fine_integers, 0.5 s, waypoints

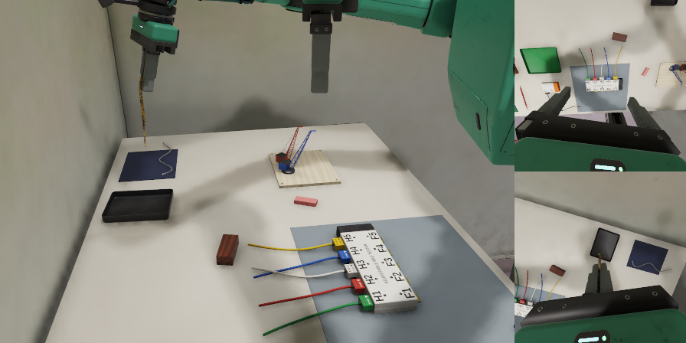R 758 42 284, 23 11 -97, 62 -78 6, 3. L 431 257 367, 0 0 -100, 0 -100 0, 110. Base. Camera 442 888 528, 11 -89 -45, -99 -11 -2
75753,4194,28353,-29149,-10336,-3926,269,43089,25721,36705,31402,18,-27,11000,0,0,0

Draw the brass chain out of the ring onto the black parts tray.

80162,3514,19242,-29196,-9405,-5585,600,43111,25706,36700,31408,17,-19,11000,7,6,1
